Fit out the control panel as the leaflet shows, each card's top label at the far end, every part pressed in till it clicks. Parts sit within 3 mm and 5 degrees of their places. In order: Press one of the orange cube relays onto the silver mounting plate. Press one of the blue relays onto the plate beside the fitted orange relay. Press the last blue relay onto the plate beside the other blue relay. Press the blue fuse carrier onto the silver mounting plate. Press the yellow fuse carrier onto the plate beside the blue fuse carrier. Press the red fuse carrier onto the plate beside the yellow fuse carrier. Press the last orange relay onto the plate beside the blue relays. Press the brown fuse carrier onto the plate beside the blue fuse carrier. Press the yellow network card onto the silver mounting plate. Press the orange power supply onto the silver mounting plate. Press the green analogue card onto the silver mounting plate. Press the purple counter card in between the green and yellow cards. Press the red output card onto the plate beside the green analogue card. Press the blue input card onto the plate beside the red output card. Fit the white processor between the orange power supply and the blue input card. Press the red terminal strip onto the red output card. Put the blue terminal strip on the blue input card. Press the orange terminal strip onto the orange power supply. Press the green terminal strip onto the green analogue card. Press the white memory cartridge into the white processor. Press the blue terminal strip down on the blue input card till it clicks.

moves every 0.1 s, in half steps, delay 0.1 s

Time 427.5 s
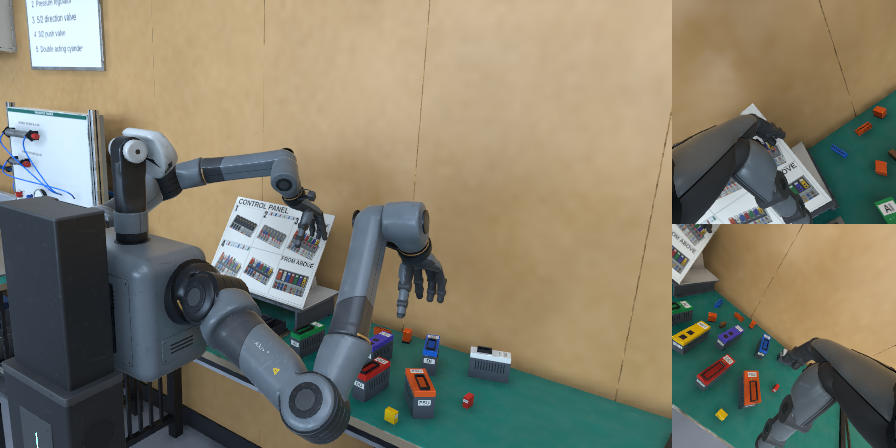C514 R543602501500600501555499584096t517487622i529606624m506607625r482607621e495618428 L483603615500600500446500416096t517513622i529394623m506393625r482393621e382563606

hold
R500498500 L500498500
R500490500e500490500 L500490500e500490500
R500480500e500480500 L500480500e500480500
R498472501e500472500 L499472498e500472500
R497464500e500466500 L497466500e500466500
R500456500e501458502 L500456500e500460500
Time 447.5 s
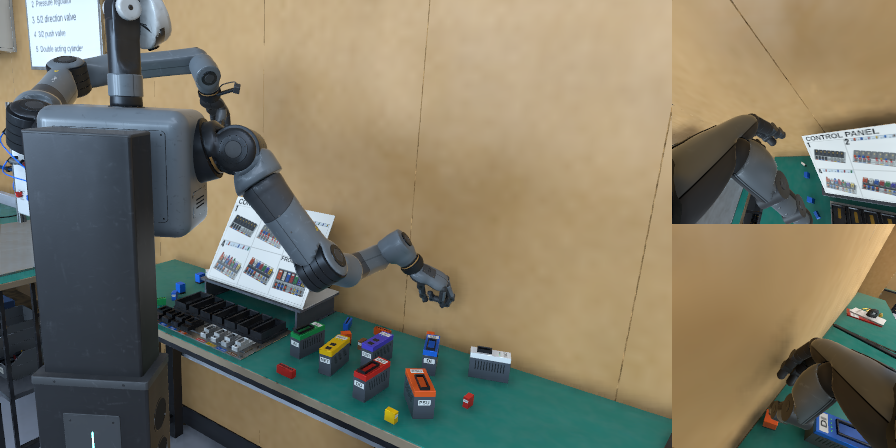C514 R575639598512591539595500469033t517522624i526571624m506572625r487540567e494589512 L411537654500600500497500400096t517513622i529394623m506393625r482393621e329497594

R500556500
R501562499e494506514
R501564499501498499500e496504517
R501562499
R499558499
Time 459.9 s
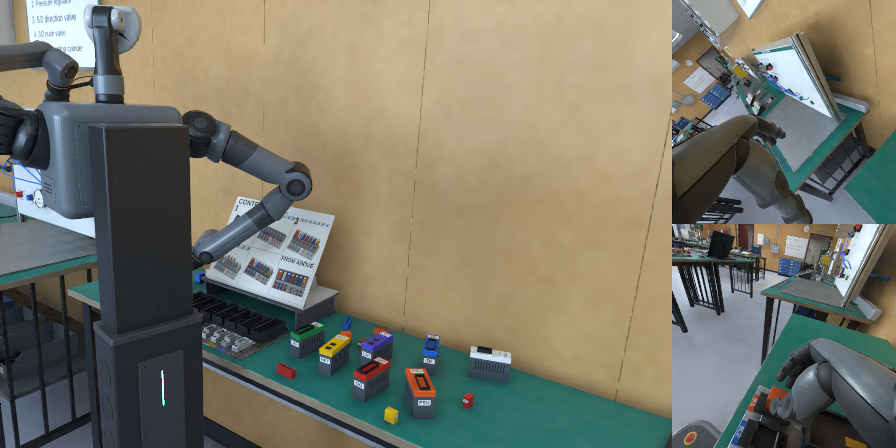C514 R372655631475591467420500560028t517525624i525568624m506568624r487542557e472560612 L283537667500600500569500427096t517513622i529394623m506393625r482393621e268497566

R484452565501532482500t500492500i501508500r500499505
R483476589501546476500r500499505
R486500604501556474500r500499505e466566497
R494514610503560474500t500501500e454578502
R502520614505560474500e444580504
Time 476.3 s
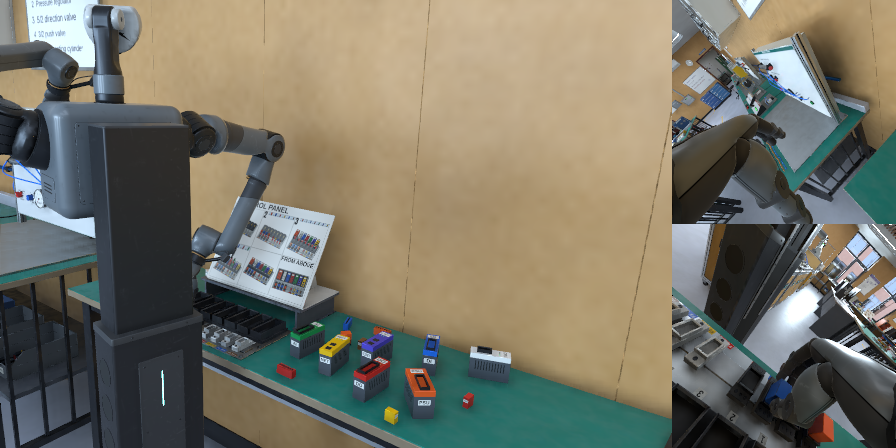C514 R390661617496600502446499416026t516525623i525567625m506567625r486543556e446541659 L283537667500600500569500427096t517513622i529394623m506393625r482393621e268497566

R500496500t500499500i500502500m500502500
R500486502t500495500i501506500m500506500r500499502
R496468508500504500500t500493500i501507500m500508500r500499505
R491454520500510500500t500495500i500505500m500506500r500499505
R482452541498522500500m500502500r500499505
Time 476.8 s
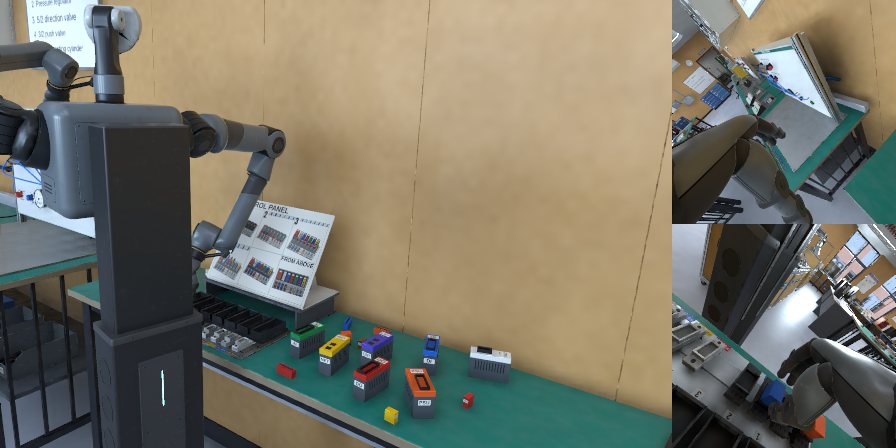C514 R389656618496600502444499417038t516519623i526574625m506574625r487542559e447538659 L283538667500600500569500427096t517513622i529394623m506393625r482393621e268497566

R472458565498536500500t501500500r500499505
R463478587496548500500r500499505
R456498602496556502500
R454514610498558502500
R452522608498558500500
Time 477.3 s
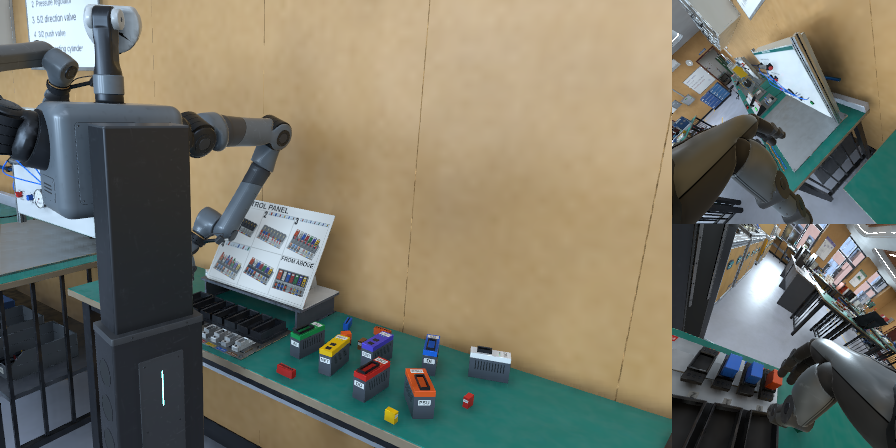C514 R379650642496600500413496450040t517519623i526575625m506575625r487540566e452532655 L283537667500600500569500427096t517513622i529394623m506393625r482393621e268497566

R454528602498556500500
R458532594500552500500
R467534573500542500500
R476534553500530500500
R487528530502516500500
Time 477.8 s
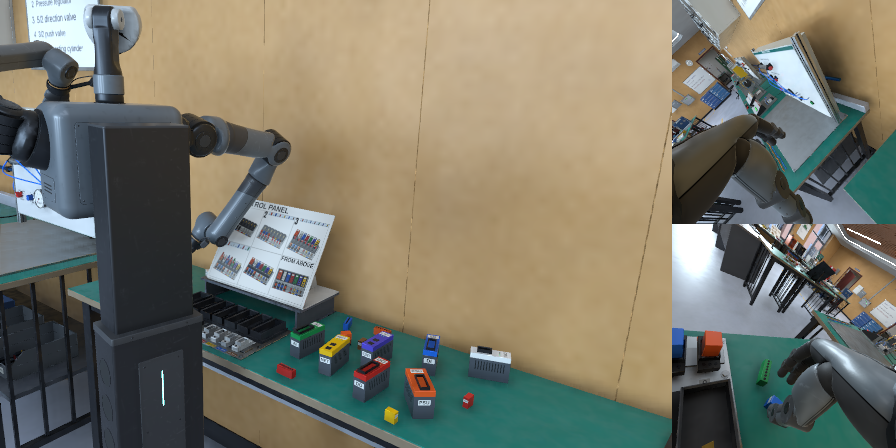C514 R370657663496600499401496488040t517519623i526575625m506575625r487541566e451542655 L283537667500600500569500427096t517513622i529394623m506393625r482393621e268497566

R494518512502508500500
R498508504
hold
hold
hold
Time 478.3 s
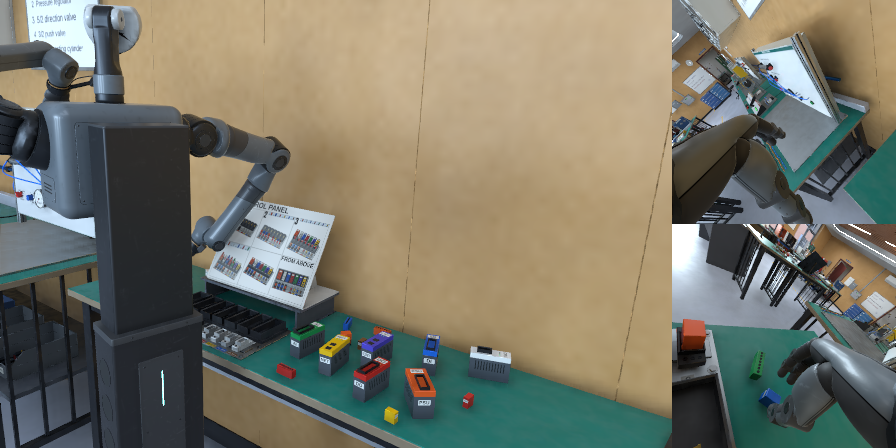C514 R369660666496600500400496493040t517519623i526575625m506575625r487541566e451547654 L283537667500600500569500427096t517513622i529394623m506393625r482393621e268497566

hold
R498508500t500505500i500495500m500494500
R498516500500502500500
R498524502500504500500i500495500m500494500
R500528502t500504500i500495500m500494500
R500526500i500495500m500494500
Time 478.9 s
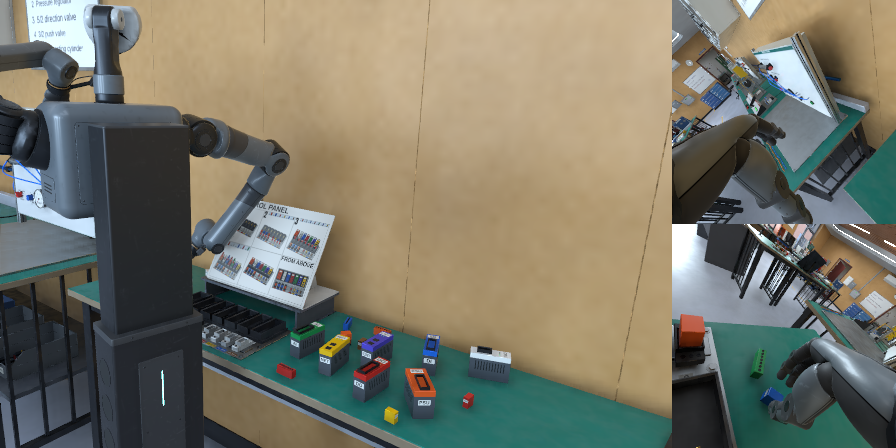C514 R368664666496600500400496495029t517523623i526569625m506568625r487541566e450552653 L283537667500600500569500427096t517513622i529394623m506393625r482393621e268497566

R500520500t500504500i500495500m500494499
Rt500504500i500495500m500494499
Rt500504500i500495500m500495500
R500500500t500504500i500495500m500496500
Rt500504500i500495500m500495500
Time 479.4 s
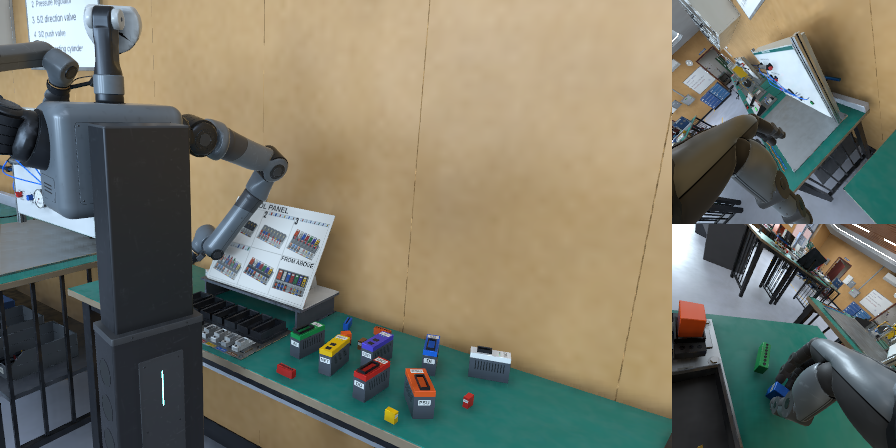C514 R368668666496600500400496495015t517529624i525561625m506559625r487541566e450554652 L283537667500600500569500427096t517513622i529394623m506393625r482393621e268497566

Rt500504500i500495500m500495500
Rt500499500i499494500m500501500
Rt501513496i500494498m500495497r500500499
R500494498t503527490i499489495m500489494r500500497
R498484496t505537483i499485492m500484491
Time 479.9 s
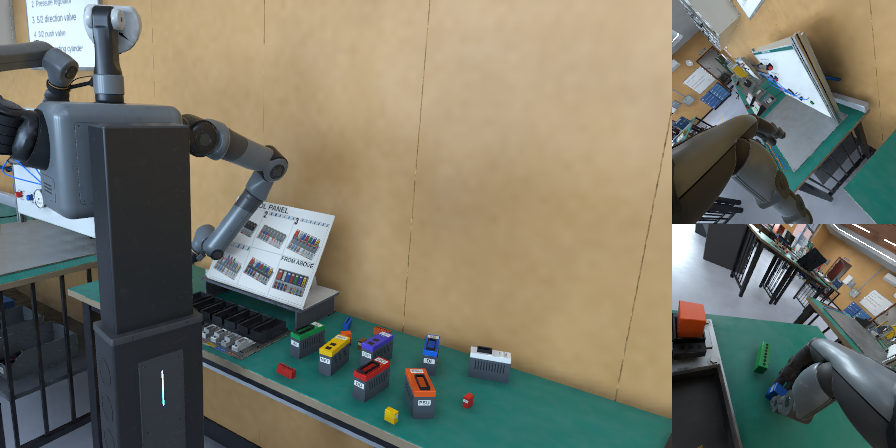C514 R368668666496600500400496495011t517530624i524557625m506557624r487541566e450554652 L283537667500600500569500427096t517513622i529394623m506393625r482393621e268497566

R492468488t504534484i499484492m500484491r500500497
R483456475500498500500t504534485i499482492m500483491r500500497
R470446457500494500500t504533485
R460444444500494500500r500500497
R460452444500494500500
